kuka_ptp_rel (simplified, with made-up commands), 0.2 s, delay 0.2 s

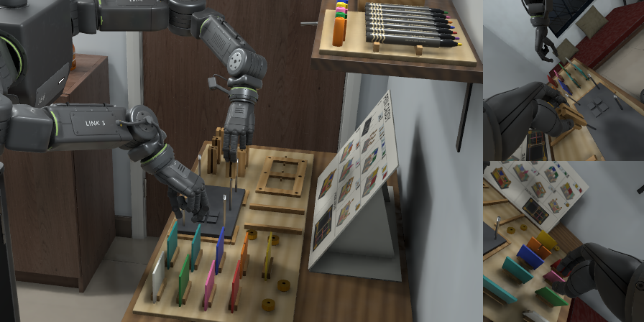R joints 107 69 -121 125 50 -57 71, 485 -263 161, 0 0 -100, 100 0 0, 18, tips 13 24 105, 20 55 106, 5 55 105, -8 34 56, -18 32 50. L joints 90 27 -100 83 118 -51 -46, 531 2 167, 0 -1 -100, 0 100 -1, 16, tips 13 -27 104, 20 -55 105, 5 -56 105, -8 -35 47, -18 -35 43. Torso joints 784. Base. Camera 726 -1442 868, -11 89 -44, 99 14 4

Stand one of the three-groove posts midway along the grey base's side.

R: GRIP(18.7)
L: PTP_REL {A1 -0.51, A2 0.06, A3 -0.07, A4 -0.02, A5 -0.30, A6 0.32, A7 -0.20}
L: GRIP(1.6)
